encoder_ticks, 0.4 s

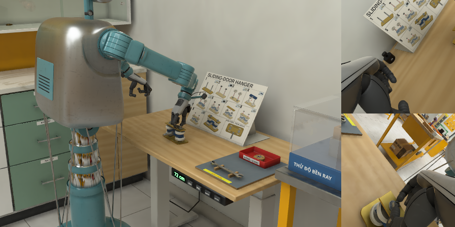R joints 70 14 -91 59 90 -102 -148, 422 -151 70, 0 0 -100, -96 -27 0, 5, tips 17 32 107, 18 61 108, 6 44 74. L joints 55 59 -78 125 29 -59 57, 427 194 142, 0 0 -100, -94 34 0, 27, tips 16 -18 106, 17 -76 107, 6 -44 74. Torso joints 323. Base. Camera -743 -1645 749, 57 76 -31, 80 -60 0
2840,2205,1013,2719,3075,883,364,5,17,32,107,18,61,108,6,44,74,2673,2719,1161,3470,2373,1381,2692,27,16,-18,106,17,-76,107,6,-44,74,323,0,0,2048

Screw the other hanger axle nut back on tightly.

2840,2205,1013,2717,3075,883,363,4,17,32,106,18,57,107,6,44,74,2673,2718,1161,3469,2373,1382,2692,27,16,-18,106,16,-77,108,6,-44,74,323,0,0,2048
